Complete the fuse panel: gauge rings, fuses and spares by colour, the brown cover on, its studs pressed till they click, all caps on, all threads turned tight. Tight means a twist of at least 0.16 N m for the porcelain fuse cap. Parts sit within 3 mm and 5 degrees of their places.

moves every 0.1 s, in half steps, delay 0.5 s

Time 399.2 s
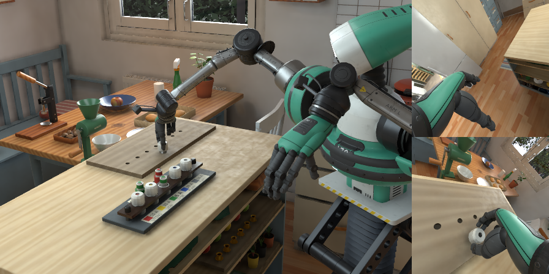C522 R458674662500600500481500598037t515519625i524572626m506570626r490541566l479539559e537585653 L543612464500600500586500551096t515512623i521394624m504394625r487393622l472396602e628600433

R502480500t502519496i499494498m500491497
R500464500t501515497i499495499m500493498r500500497l501500497
R500450498r500500497
R500434488500492498500t501513497r500500497l501501498
R504430473500484498500i499494498r500500497l500500498
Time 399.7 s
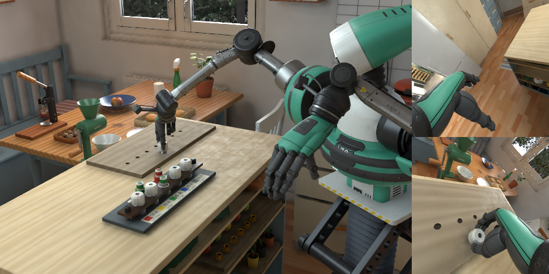C522 R458673662500600500481500598033t515519625i524567626m506567626r490541566l479539559e537584653 L543612464500600500586500551096t515512623i521394624m504394625r487393622l472396602e628600433

R506444448500474500500
R507462426500468500500m499492497r500501497l500500498
R508476416500464500500
R507484412500462500500t501514497r500501497l500501498
R507488412498464500500t501513498m500493498l500501498
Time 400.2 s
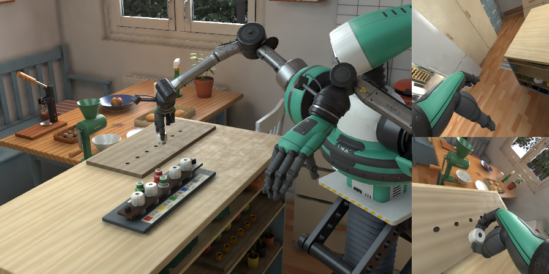C522 R458660661500600500477500597032t515521624i524567626m507568626r490541561l479540555e542576652 L543612464500600500586500551096t515512623i521394624m504394625r487393622l472396602e628600433

R509490412498464498500r499501498
R509494412500464498500l500501499
R509496412500464500500t501515497r500502499
R509498412498464500500
R509500412498462500500r500501500
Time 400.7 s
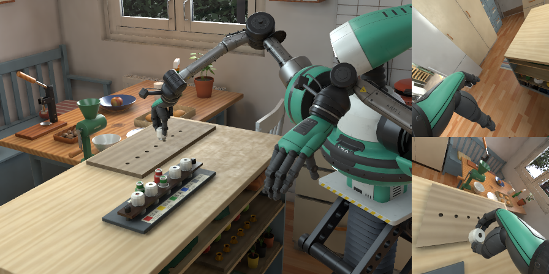C522 R460652642500600501450499587032t515521624i524567625m506567626r490541558l479540553e546571650 L543612464500600500586500551096t515512623i521394624m504394625r487393622l472396602e628600433

R509502412498462500500t501513498
R509504412498464500500t501515497m500492497
R509508412498464498500t501517496i499493498m500491497
R508512416498464498500t501519495i499492498
R506514430498464500500t501519496m499490497
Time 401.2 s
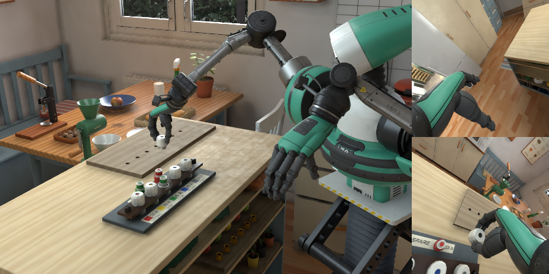C522 R462651618500600501424499565032t515521624i524567625m506567626r490543556l478542551e545570649 L543612464500600500586500551096t515512623i521394624m504394625r487393622l472396602e628600433

R506516446498464500500
R505516467498472500500m499490496
R502516486498476500500
R501510496498448500500t501515497i499493499m500491497e519518532
R500504500498418500500t501513498i499495499m500493498e534514539
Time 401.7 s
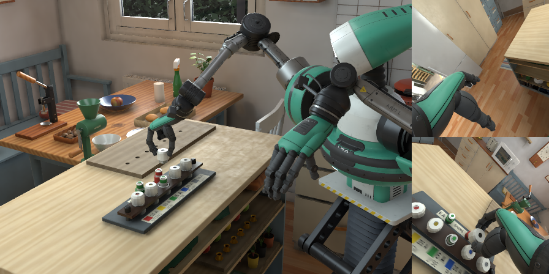C522 R465653594501600501406500535031t515521624i524567625m507568626r490543556l478542551e539572646 L543612464500600500586500551096t515512623i521394624m504394625r487393622l472396602e628600433

R500498500498438500500t501515497i499494499
Rt501517496i499493498m500491497
R500498500500496500500t501515497i499494498m500492497
Rt501513497m500493497
hold
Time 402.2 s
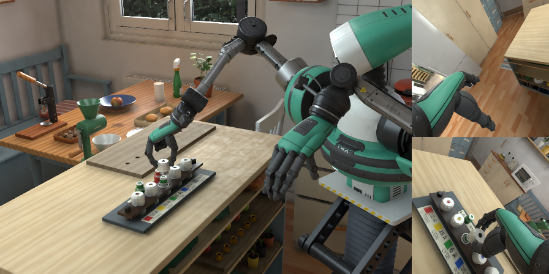C522 R466657585501600501400501500031t515521624i524567625m506567626r490543556l478542551e538575648 L543613464500600500586500551096t515512623i521394624m504394625r487393622l472396602e628600433

Ri500495499
R498500498500502502500m500493498
R497502494503500504500
R497508496
R500512498502500500500
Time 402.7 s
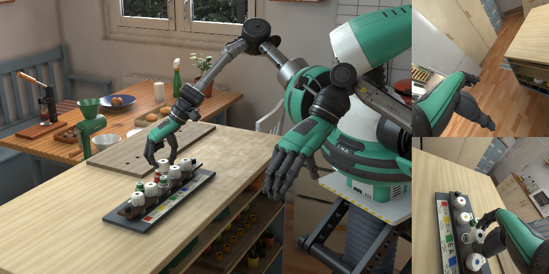C522 R466657585500600500404500472031t515521624i523567625m506567626r490543556l478542551e542576651 L543613464500600500586500551096t515512623i521394624m504394625r487393622l472396602e628600433

R500514500
R500514502
R500516502
R502518500
R502520498
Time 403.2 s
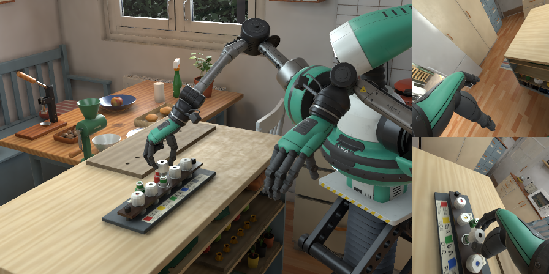C522 R465658585499600501404499472032t515521624i524567625m506568626r490543556l478542551e540576651 L543612464500600500586500551096t515512623i521394624m504394625r487393622l472396602e628600433

R502522498e489506496
R500520500
R500516500
hold
Rt501514497i499494498
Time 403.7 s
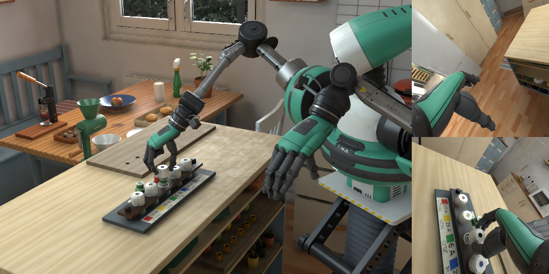C522 R465662585499600502404499472032t515521624i524567625m506568626r490543556l478542551e539578650 L543612464500600500586500551096t515512623i521394624m504394625r487393622l472396602e628600433

Rt501513498
Ri499495499
R500502500500502500500
R500502502500514500500
R500502502500526500500t501514497i499494499
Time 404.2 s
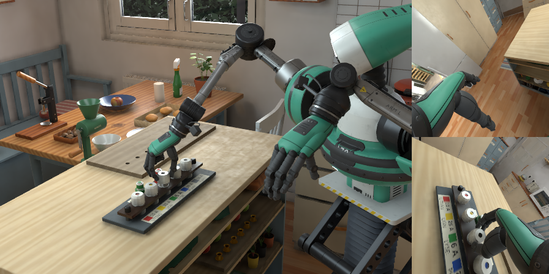C522 R465666584499600502404499472032t515521624i524567625m506568626r490543556l478542551e537580650 L543612464500600500586500551096t515512623i521394624m504394625r487393622l472396602e629600433

R500502500498532500500t501516496i499493498m499492497
R500502500498534498500t502518496i499492498m499491497
R500500502498536498500m500490497
R500500502500538498500
R500502502500562498500t502518496
R500502500500588500500t501513498i499495499m499493498e454474424
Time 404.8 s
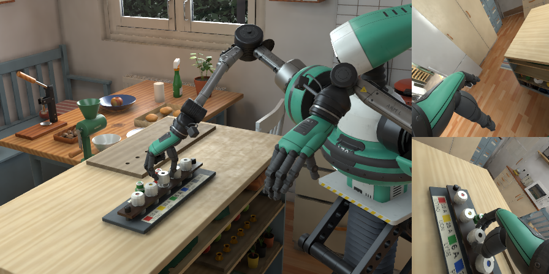C522 R465667584499600502401499485031t515521624i524567625m506568626r490543556l478542551e536581650 L543612464500600500586500551096t515512623i521394624m504394625r487393622l472396602e629600433

R500500500502600500500
R500500500502602500500t501516496i498494498m499492497
R500502498500604500500t502518496i498492498m500491497e456508422
R500500500500604500500t502518496e458526434
R500500500500602500500m500490497
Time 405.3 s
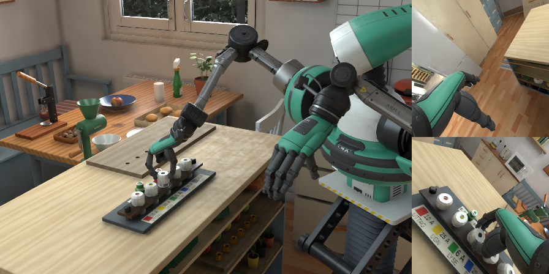C522 R465667585500600500405500532031t516521624i524567625m507567626r490543556l478542551e530580644 L543612464500600500586500551096t515512623i521394624m504394625r487393622l472396602e628600433

R498500500500602500500
R498500498500602500500
R498500498500604502500
R498500498500604502500
R498500498500602500500e484540488
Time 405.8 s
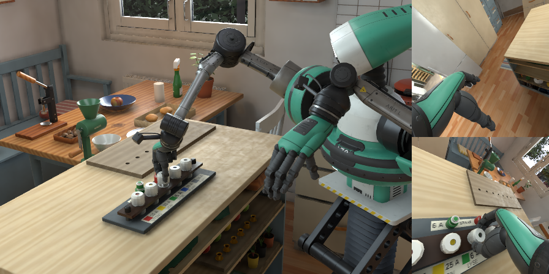C522 R465667585500600500473500596031t515522624i523567625m506568626r490543556l478542551e518579622 L543612464500600500586500551096t515512623i521394624m504394625r487393622l472396602e628600433

R496500499498602502500
R496500501498604502500
R496500501498604502500
R496502501498604502500
R496500501501604504500
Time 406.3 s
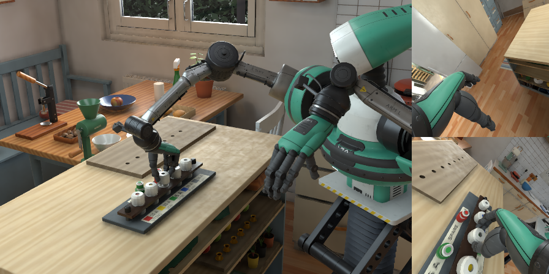C522 R466667585500600501565499576031t515522624i524568626m506568626r490543556l478542551e512586609 L543612464500600500586500551096t515512623i521394624m504394625r487393622l472396602e628600433

R494500501501604504500
R494502501499604504500
R494500501499604504500
R494500501499604504500
R494502503499604504500t499516496i499490497
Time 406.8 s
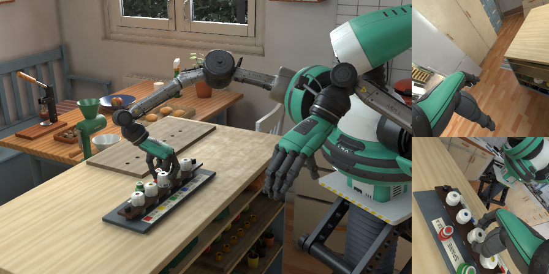C522 R466667584501600501599499489031t516523624i524568626m506569626r490543556l478542551e510593614 L543612464500600500586500551096t515512623i521394624m504394625r487393622l472396602e629600433

R496500503501604504500
R496500503501600504500e565502579
R496500501498566502500
hold
R496500501498504502500
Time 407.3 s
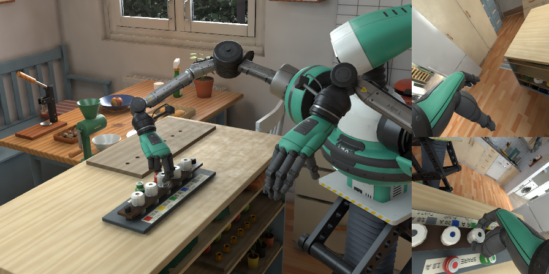C522 R466667584501600501547500412031t517522624i524568626m506568626r490543556l478542551e518591634 L543612464500600500586500551096t515512623i521394624m504394625r487393622l472396602e629600433

hold
R496500501501500504500t501514497i499493498m499491497
Rt500505499i500497499m500497499
R496498503t499500500i500501500m500501500
Rt500499500i500501500m500502500
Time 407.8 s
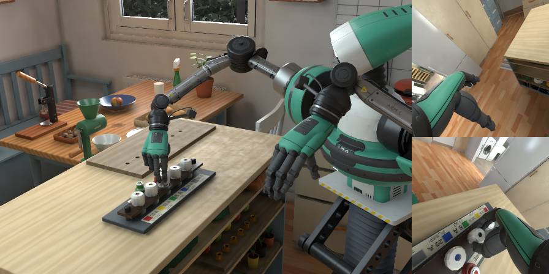C522 R466667584502600500490500400031t515522624i524567625m506568626r490543556l478542551e530590650 L543612464500600500586500551096t515512623i521394624m504394625r487393622l472396602e629600433

R496496501500494502500t500499500i500502500m500502500
R498496502500460502500t500498500i500502500m500502500
R498496502502420500500t500495500i499506500m500506500r500499501l500500501
R498498502500402498500t499497500i499506500r500498503l501498503
R500496498500396498500t499499500i499504500m500504499r500497504l501498505
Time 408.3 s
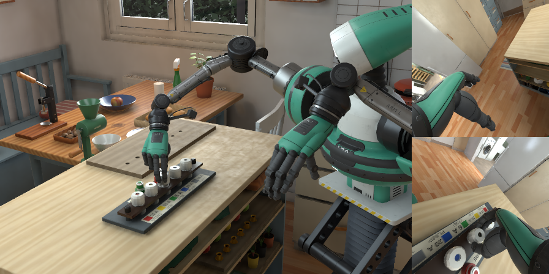C522 R466667584501600500490500401034t516521624i525569625m506570626r490543556l478542551e531590650 L543612464500600500586500551096t515512623i521394624m504394625r487393622l472396602e628600433

R502496498500396500500i500501500m500501499r500499506l500499503
R502494498500396500500t500501500r500499504l500500502
R500494500500396498500i500499500l500500502
R500496500502396498500r500500502
R500498502502396500500r500500502l500500502
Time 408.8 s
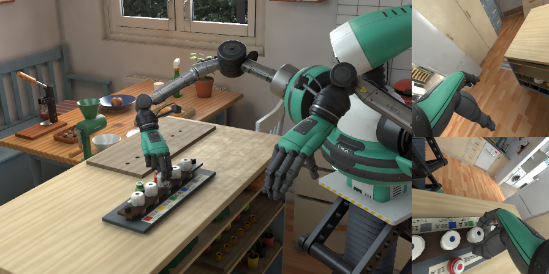C522 R465666585500600500547500412045t515517624i524576625m506576626r490542558l478540553e522592641 L543612464500600500586500551096t515512623i521394624m504394625r487393622l472396602e628600433

R500498502502396500500r500500502
R500498502500396500500r500500502l501500502
R498498502500398502500e506476483
R499498504502398502500
R501498504502396502500
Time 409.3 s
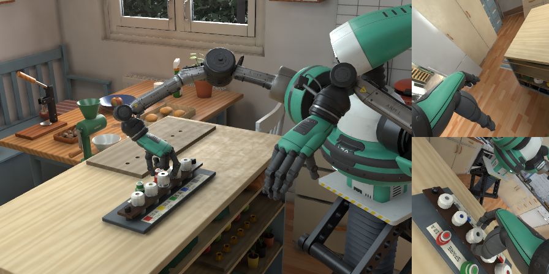C522 R465665584500600499600500491044t515517624i524576625m506576625r490540564l478540557e511593617 L543612464500600500586500551096t515512623i521394624m504394625r487393622l472396602e628600433

R498498502500396502500
R498498502500396502500e520468535
R500498502500396500500
R500498500498396500500
R502500500500396500500
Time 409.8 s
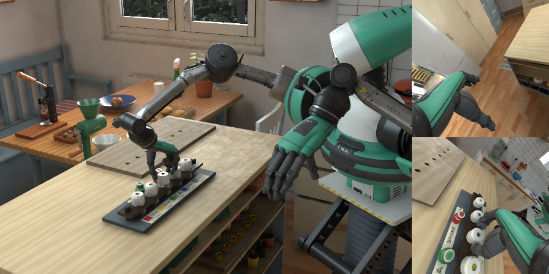C522 R465665584501600500564500577044t515517624i524576625m506576625r490540566l479540559e511588609 L543613464500600500586500551096t515512623i521394624m504394625r487393622l472396602e628600433

R502500500500396500500
R502502500498398500500e538510591
R502504500498398500500
R502504502498398500500
R502504502498398500500
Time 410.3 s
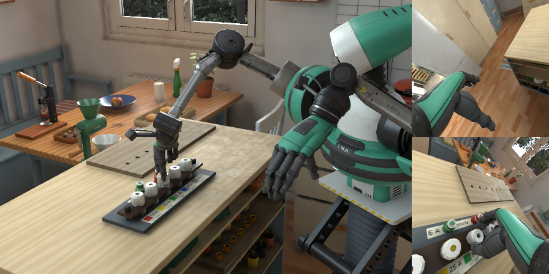C522 R465665585501600500470500596044t515517624i524576625m506576625r490540566l479540559e517579619 L543612464500600500586500551096t515512623i521394624m504394625r487393622l472396602e629600433

R502504500498396500500e558560588
R502506498498400500500
R502504498498436500500
R500500500498478500500
R498500500500496500500
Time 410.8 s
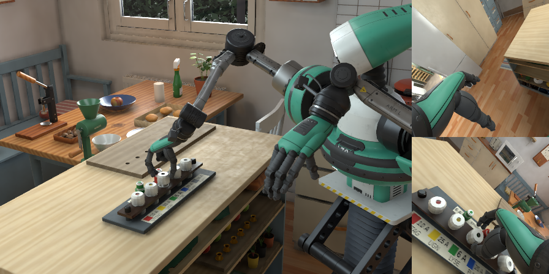C522 R465666585501600501402500520044t515517624i524576625m506576625r490540566l479540559e531586648 L543612464500600500586500551096t515512623i521394624m504394625r487393622l472396602e629600433

R498498500
hold
hold
hold
R500500500t500505500i500495500m500495500
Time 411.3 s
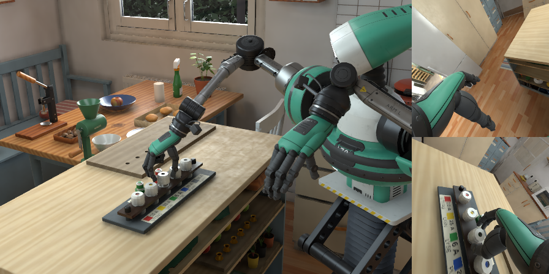C522 R466667584500600500404500471044t515517624i524576625m506576625r490540566l479540559e538590656 L543612464500600500586500551096t515512623i521394624m504394625r487393622l472396602e628600433

R500502500
R500502502t500505500i500495500m500495500
R500500502500508500500t500504500i500495500m500495500
R502500500500540500500t500499500i500495500m500495500
R500502502500576500500t500503500i500499500m500499500e463504471
R501502504500596500500t501510498i499496499m500496498r500500498l500500499
R500500500502600500500t501516496i498493498m500494497r500500497l500500497
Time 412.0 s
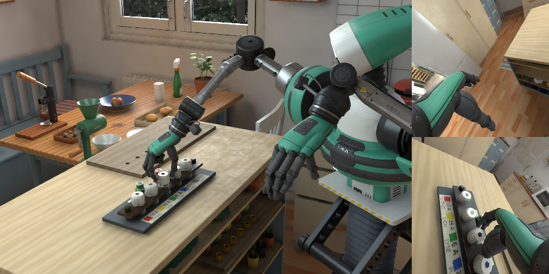C522 R465667585500600500404500471037t515521624i524572625m506572625r490540566l479540559e538591656 L543612464500600500586500551096t515512623i521394624m504394625r487393622l472396602e628600433

R499500496502602502500t502518496i498491498m500493498
R498498498502604502500t503518496i499490498m499493498r500500497l501500498
R498498498500604500500r500500497l501501498
R498498498500604500500l501501498
R496498501500604500500t505518496m500493498r500500497l500500498
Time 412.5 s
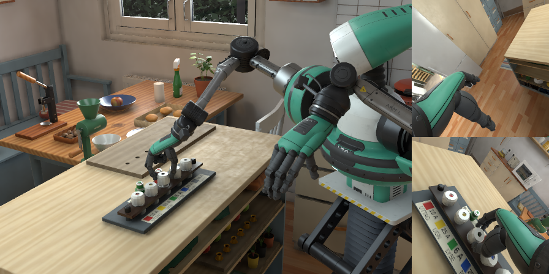C522 R465667585500600500402501519033t514522625i524570626m506569625r490540566l479540559e531589650 L543612464500600500586500551096t515512623i521394624m504394625r487393622l472396602e628600433

R496498501502604500500l500500498
R496498501502604500500r500501497l500500498
R496500501500604502500
R494500501500604502500l500501498e482536472
R494500503498604500500i498490497r499501498
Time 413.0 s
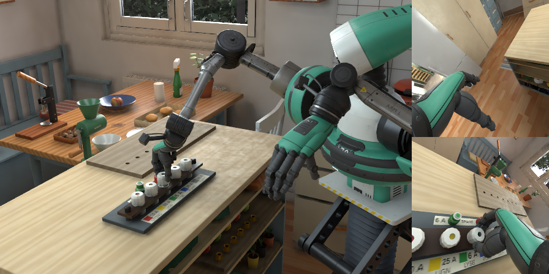C522 R466667585500600500470500595030t513523624i524568626m506568625r490540561l479540555e516581621 L543612464500600500586500551096t515512623i521394624m504394625r487393622l472396602e628600433

R494500503498606500500
R496500503500606502500
R496500503500604502500t506518495r500502499
R497500505498604502500
R497500505498604502500e509514561
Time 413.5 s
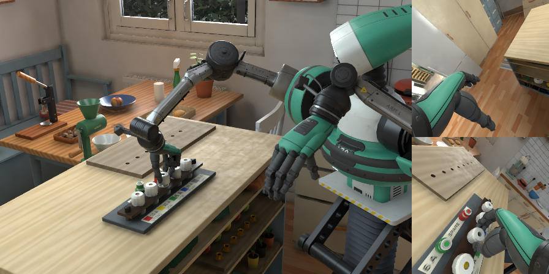C522 R466667584500600501554499584030t513523624i524569626m506568625r490541558l479541552e511588611 L543612464500600500586500551096t515512623i521394624m504394625r487393622l472396602e628600433

R497500505498606502500
R497500505498606502500
R499500506498606502500
R499500504500606502500
R501500504500606502500
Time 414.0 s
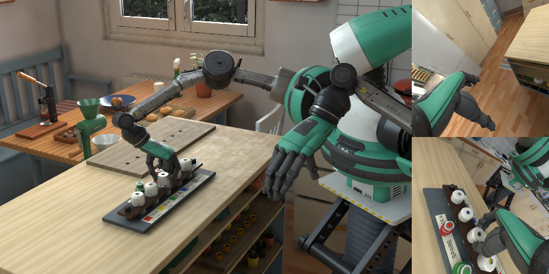C522 R466668584500600501600500492030t514523624i524569626m506568625r490543556l478541551e511595618 L543613464500600500586500551096t515512623i521394624m504394625r487393622l472396602e628600433

R501500506498602502500
R501500504498598502500e568528589
R502500500498570502500
R502500498496532503500t504516496i499488497e525524531
hold
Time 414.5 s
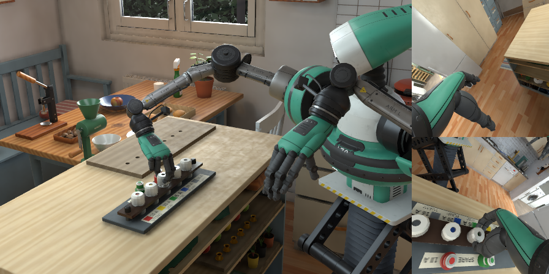C522 R465668584500600501557501418030t514523624i524569626m506568625r490543556l478541551e518594636 L543613464500600500586500551096t515512623i521394624m504394625r487393622l472396602e628600433

hold
R502498500i498490498
Rt502508499i499495499m500497499
R502496500t500501500i500501500m500501500
Rt500499500
